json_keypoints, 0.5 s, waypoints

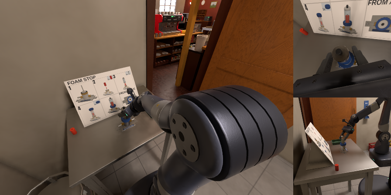R 468 52 120, 60 40 -70, 55 -83 0, 55. Camera 18 117 580, 70 -33 -63, -43 -91 0
{"arm": {"points": [396.2, 4.8, 203.9, 447.0, 83.8, 120.3, 488.4, 21.0, 119.9]}}

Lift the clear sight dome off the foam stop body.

{"arm": {"points": [394.8, 7.4, 205.7, 456.6, 71.1, 121.9, 479.9, 32.0, 121.7]}}
